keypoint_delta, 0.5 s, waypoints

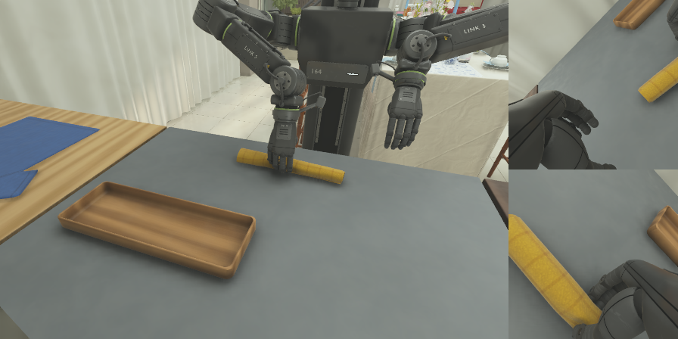R 89 382 604, 11 95 30, -23 32 -92, 22, tips 13 20 105, 18 55 106, 4 53 105, -11 51 103, -23 50 92. L 319 300 588, 0 100 0, 36 0 93, 46, tips 12 -10 104, 18 -69 105, 3 -69 106, -11 -69 102, -23 -70 92. Base. Camera 403, 0 55 83, 100 0 0

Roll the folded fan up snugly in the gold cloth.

R489520471523454552534461588t501518495i500490497m500496498r501496498l500500500 L500500500499500496502500505t500500500i500500500m500500500r500500500l500500500 B500500500
